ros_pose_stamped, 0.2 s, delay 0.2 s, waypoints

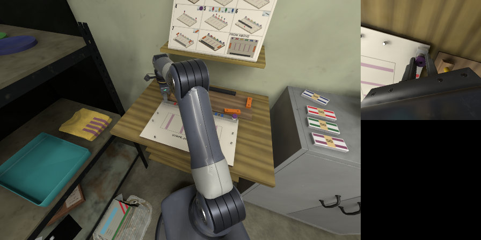R 648 39 56, 0 0 -100, 100 -6 0, 24. Base. Camera 16 132 601, 63 -18 -76, -28 -96 0
pose: {position: {x: 0.6478, y: 0.0392, z: 0.0562}, orientation: {x: 0.729, y: 0.685, z: 0.001, w: 0.001}}
gripper: {position: 0.0235}
base: {forward: 0.0000, left: 0.0000, turn_left: 0.000}

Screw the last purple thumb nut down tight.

pose: {position: {x: 0.6479, y: 0.0393, z: 0.0544}, orientation: {x: 0.952, y: 0.305, z: 0.001, w: 0.001}}
gripper: {position: 0.0000}
base: {forward: -0.0002, left: -0.0003, turn_left: 0.000}
